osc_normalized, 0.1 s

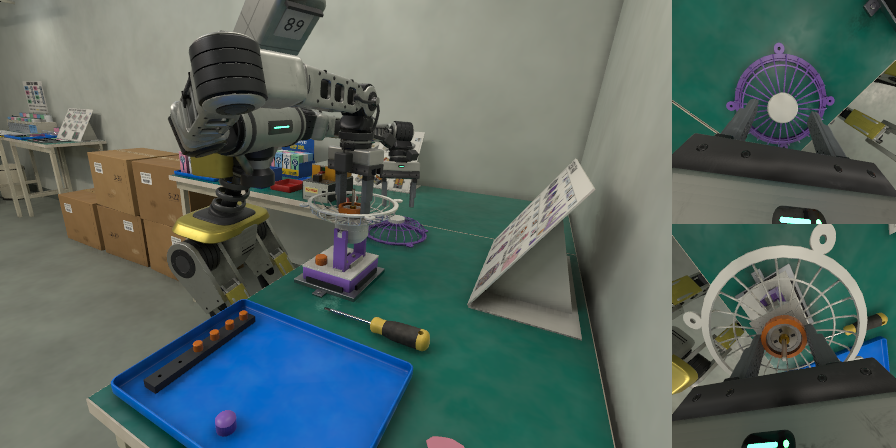R 353 -123 175, 0 0 -100, 92 -39 0, 57. L 385 208 103, 9 -24 -97, -93 -37 0, 70. Base. Camera 575 -789 375, -34 88 -33, 93 37 3

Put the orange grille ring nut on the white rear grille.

[-0.002, 0.001, -0.001, 0.000, -0.001, -0.305, 0.14, 0.000, 0.000, 0.000, 0.000, 0.000, 0.000, -0.27, 0.000, 0.000, 0.000]
